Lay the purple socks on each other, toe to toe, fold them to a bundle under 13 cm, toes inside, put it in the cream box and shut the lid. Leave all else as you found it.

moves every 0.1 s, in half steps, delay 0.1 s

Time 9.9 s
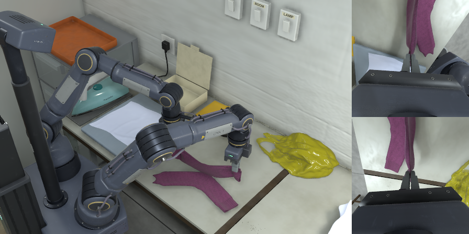C540 R547791519500600501547499589003e484716475 L493791548500600500453500412003e424717583

R498498500 L498500500
hold
R496500499 L496502499500498500500
R490522492498504499500 L491522490502494500500
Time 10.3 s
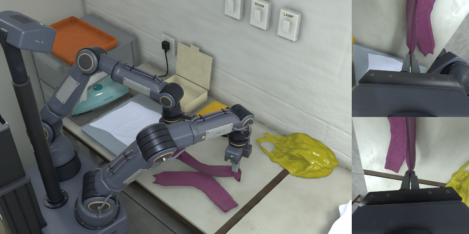C540 R547791519499600501547500588003e484717475 L493791549500600499453499412003e424717583

R483542481498512499500 L485544479502488500500
R478546466500520498500 L478550466502482500500
R475540456500528498500 L474544457500478498500
R472538451500532500500 L472540451500476498500
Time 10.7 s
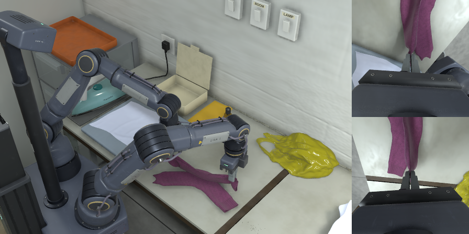C540 R544800513500600500556500583003e482716473 L490800543500600501463501407003e425718580

R473538453500532500500 L475538453500476500500
R477538456500532500500 L475538456500476500500
R479538462500532500500 L479538462500476500500
R483534471500524500500 L483534471498482500500
